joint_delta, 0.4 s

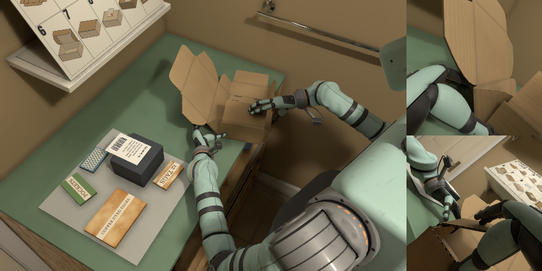R joints 5 28 -7 116 89 -57 -33, 435 -141 908, 39 45 -81, 43 69 58, 81, tips 13 -11 103, 18 89 104, 3 90 105. L joints 20 12 -26 84 65 -20 43, 528 -10 865, 17 -96 -24, -98 -17 0, 79, tips 12 7 104, 18 -85 106, 3 -85 105. Torso joints 278. Base. Camera 23 495 1695, 47 -43 -77, -65 -76 3

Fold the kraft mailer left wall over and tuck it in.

R503499499497498500502499t500500499i500499500m499498500 L481474499520422493549499t500499500m500500500 B500500500
